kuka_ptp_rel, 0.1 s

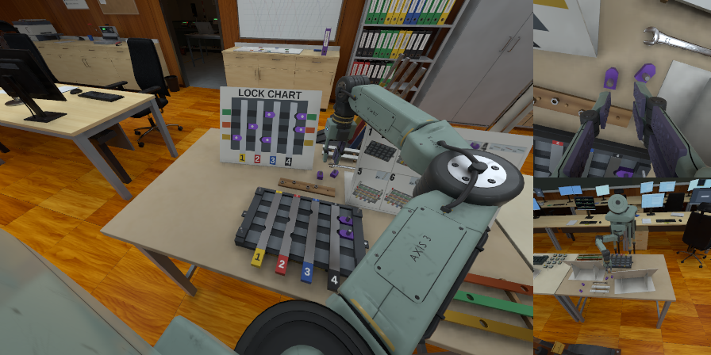R joints 31 108 -91 71 -72 94 15, 831 59 105, 0 0 -100, 44 -90 0, 28. Torso joints 620. Base. Camera 231 36 514, 65 32 -68, 44 -90 0

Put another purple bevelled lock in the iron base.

SET_base({forward -2.7, left 19.0, turn_left -1.21})
